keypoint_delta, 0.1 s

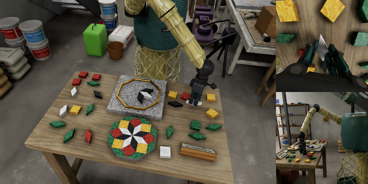R 334 787 760, -1 100 0, -53 -1 -85, 34. Base. Camera 852, 0 69 72, 100 -1 0

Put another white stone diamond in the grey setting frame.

R464474515491500494509501506 B500500500
